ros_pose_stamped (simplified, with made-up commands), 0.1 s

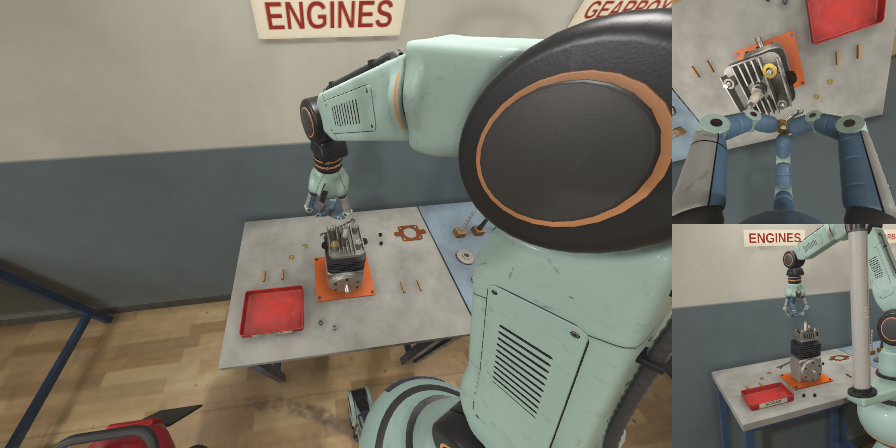R 445 158 310, 0 -1 -100, 74 67 -1, 14, tips 0 -16 133, 11 7 132, -13 7 133. Base. Head -8 50. Camera 47 199 744, 64 -9 -77, -14 -99 0
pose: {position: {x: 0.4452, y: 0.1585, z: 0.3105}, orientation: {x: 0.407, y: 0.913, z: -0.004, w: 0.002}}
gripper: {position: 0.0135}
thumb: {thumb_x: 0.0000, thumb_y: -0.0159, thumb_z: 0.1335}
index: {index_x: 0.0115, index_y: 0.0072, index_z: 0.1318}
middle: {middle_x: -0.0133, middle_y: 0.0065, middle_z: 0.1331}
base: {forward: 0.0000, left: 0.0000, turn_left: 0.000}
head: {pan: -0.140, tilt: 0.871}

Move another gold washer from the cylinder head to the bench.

pose: {position: {x: 0.4714, y: 0.1925, z: 0.2804}, orientation: {x: 0.407, y: 0.914, z: -0.001, w: 0.003}}
gripper: {position: 0.0002}
thumb: {thumb_x: 0.0000, thumb_y: -0.0068, thumb_z: 0.1266}
index: {index_x: 0.0029, index_y: -0.0001, index_z: 0.1254}
middle: {middle_x: -0.0014, middle_y: 0.0005, middle_z: 0.1241}
base: {forward: 0.0001, left: -0.0001, turn_left: 0.000}
